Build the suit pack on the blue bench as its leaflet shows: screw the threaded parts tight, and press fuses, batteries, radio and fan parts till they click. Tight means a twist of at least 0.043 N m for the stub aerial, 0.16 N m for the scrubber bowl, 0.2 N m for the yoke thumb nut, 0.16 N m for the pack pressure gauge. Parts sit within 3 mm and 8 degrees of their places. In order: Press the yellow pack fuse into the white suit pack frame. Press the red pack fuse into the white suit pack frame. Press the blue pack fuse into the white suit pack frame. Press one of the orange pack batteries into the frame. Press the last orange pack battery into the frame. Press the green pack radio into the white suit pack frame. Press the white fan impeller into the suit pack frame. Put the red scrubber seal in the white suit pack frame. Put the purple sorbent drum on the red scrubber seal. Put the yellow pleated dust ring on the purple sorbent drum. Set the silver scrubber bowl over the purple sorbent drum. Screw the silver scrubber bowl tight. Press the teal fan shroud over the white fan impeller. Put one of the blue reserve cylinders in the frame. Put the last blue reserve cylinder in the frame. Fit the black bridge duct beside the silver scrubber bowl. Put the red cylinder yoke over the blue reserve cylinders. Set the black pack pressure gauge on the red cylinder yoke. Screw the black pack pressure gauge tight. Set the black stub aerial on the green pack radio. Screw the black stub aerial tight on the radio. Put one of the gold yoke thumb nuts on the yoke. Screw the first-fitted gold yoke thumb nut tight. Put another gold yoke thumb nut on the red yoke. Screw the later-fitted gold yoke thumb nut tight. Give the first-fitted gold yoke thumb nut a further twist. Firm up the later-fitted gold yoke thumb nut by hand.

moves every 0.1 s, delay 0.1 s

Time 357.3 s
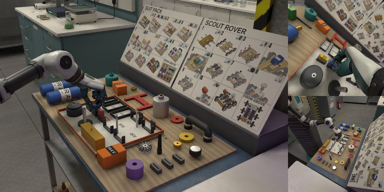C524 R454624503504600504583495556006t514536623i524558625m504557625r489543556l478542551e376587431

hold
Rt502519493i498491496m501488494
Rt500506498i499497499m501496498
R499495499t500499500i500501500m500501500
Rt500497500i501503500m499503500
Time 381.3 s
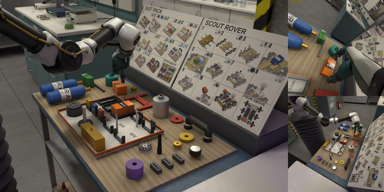C524 R473618559500600500462500593087t515495625i524598626m506598626r490540566l479539560e436570474

R499501499
R498500498501500500500
hold
hold
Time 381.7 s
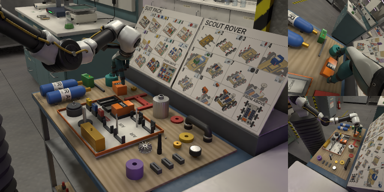C524 R473619559500600500462499592087t515495625i524598626m506598626r490540566l479539560e436569475

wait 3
R499498498
hold
hold
R498497499
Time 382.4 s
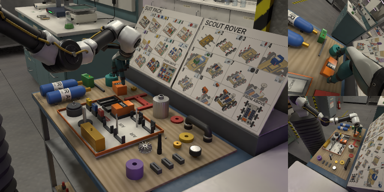C524 R473619559500600501462499592087t515495625i524598626m506598626r490540566l479539560e436569475

hold
R498499499
R498504499
R498510498
R498513498
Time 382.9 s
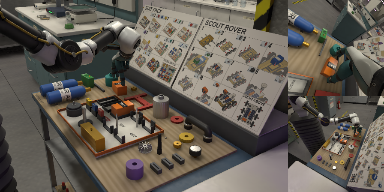C524 R473622559500600501462499592087t515495625i524598626m506598626r490540566l479539560e436569475

R498513499
R499510499
R499506499
R499502499
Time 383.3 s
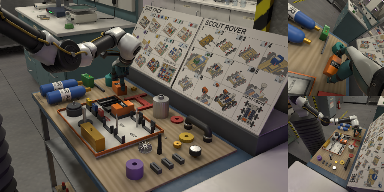C524 R473627559500600501462499592087t515495625i524598626m506598626r490540566l479539560e435569476

hold
hold
Rt500504500i500496500m500496500
hold
Ri500496500m500496500
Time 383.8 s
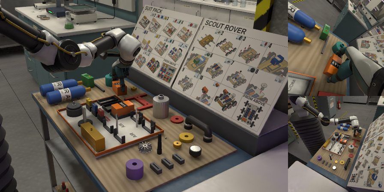C524 R473627559500600501462499592083t515498625i523595626m506596626r490540566l479539560e435569476

Rt500503500i500496500m500496500
Rt500503500m500496500
Rt500503500i500496500m500496500
Rt500503500i500496500m500495500
Rt500503500i500501500m500500499
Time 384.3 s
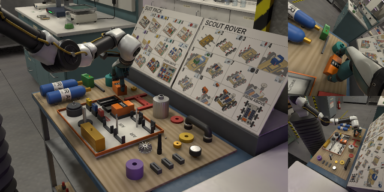C524 R473627559500600501462499592073t515502625i523590626m506590626r490540566l479539560e435569476

Rt500506500i500498500m500498499l500500499
Rt500521500i500491500m500491499r500500498l501501498
Rt501534497i499483500m500483498r500500497l501500497
Rt502536495i499482499m500482497r500500497l501501497
Rt502537494i499481499m499481497r500500497
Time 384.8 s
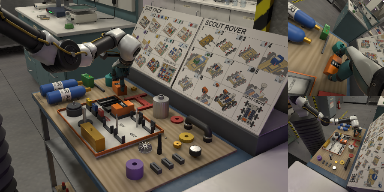C524 R473627558500600500462499592069t515505625i524589626m507589625r490540564l479539557e435569476

R498495500r500500497l501500498
R498490500r500500497l500500498
R499481499r500500497l500500498
R499475499
